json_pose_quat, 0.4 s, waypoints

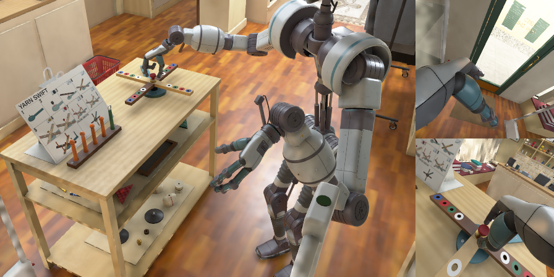R 481 -772 107, 13 13 -98, 85 -52 4, 26, tips 22 26 153, 22 90 154, 8 55 93. L 619 341 383, 70 -44 -57, -47 -87 10, 119, tips 21 14 152, 30 -130 154, 6 -130 154. Base. Camera 1030 1157 1182, -33 -72 -61, -91 41 1
{"right": {"position": [0.481, -0.772, 0.107], "rotation": [0.024, -0.867, -0.490, -0.088], "gripper": 0.026, "thumb": [0.022, 0.026, 0.153], "index": [0.022, 0.090, 0.154], "middle": [0.008, 0.055, 0.093]}, "left": {"position": [0.619, 0.341, 0.383], "rotation": [0.156, 0.863, -0.196, 0.438], "gripper": 0.119, "thumb": [0.021, 0.014, 0.152], "index": [0.030, -0.130, 0.154], "middle": [0.006, -0.130, 0.154]}, "base": [0.000, 0.000, 0.000]}

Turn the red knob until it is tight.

{"right": {"position": [0.481, -0.770, 0.107], "rotation": [-0.016, -0.833, -0.552, -0.017], "index": [0.022, 0.089, 0.154], "middle": [0.008, 0.054, 0.093]}, "left": {"rotation": [0.159, 0.863, -0.199, 0.436], "thumb": [0.021, 0.013, 0.152]}}
